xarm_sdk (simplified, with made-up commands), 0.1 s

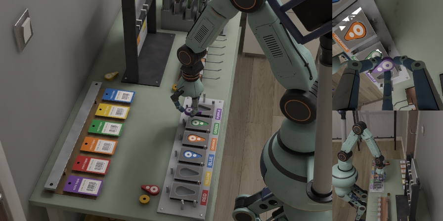R 333 -133 868, 0 1 -100, 54 -84 -1, 32, tips 0 -24 146, 20 12 147, -22 12 147. Base. Camera 163 1198 2121, 14 -72 -68, -98 -18 0
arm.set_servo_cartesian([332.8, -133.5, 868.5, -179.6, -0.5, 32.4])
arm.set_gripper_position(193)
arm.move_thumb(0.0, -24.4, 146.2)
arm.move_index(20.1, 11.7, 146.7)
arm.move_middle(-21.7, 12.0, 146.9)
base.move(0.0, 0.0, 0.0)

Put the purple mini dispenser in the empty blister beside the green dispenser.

arm.set_servo_cartesian([313.3, -172.3, 866.3, -180.1, -0.2, 30.2])
arm.set_gripper_position(105)
arm.move_thumb(0.0, -22.5, 145.7)
arm.move_index(16.8, 9.5, 145.2)
arm.move_middle(-18.6, 11.0, 145.7)
